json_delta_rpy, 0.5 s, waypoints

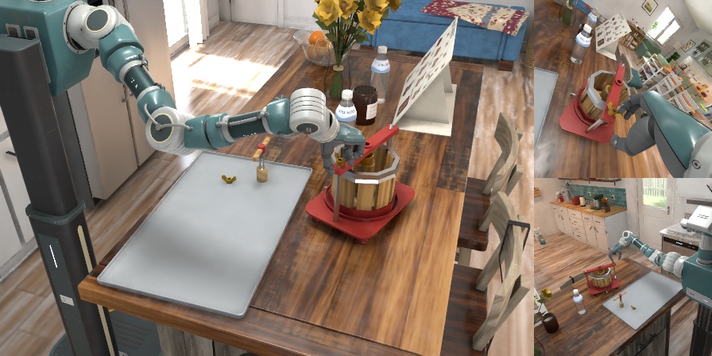R 16 -779 231, 10 -4 -99, 89 -45 11, 40, tips 15 20 124, 25 77 125, 6 74 125, -10 40 66, -21 39 60. Base. Camera -1013 -1025 904, 77 32 -56, 37 -93 -2

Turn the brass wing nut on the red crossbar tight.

{"arm": {"position": {"x": 17.1, "y": 51.6, "z": 0.6}, "rotation": {"roll": 0.0, "pitch": -0.1, "yaw": 0.4}, "grip": 0.38, "thumb": {"thumb_x": 0.0, "thumb_y": -0.1, "thumb_z": -0.2}, "index": {"index_x": -2.1, "index_y": -7.6, "index_z": -0.7}, "middle": {"middle_x": 0.0, "middle_y": 0.3, "middle_z": -0.4}, "ring": {"ring_x": 0.0, "ring_y": 0.1, "ring_z": -0.6}, "little": {"little_x": 0.4, "little_y": 0.1, "little_z": -0.8}}, "base": {"forward": -0.3, "left": 0.0, "turn_left": -0.1}}
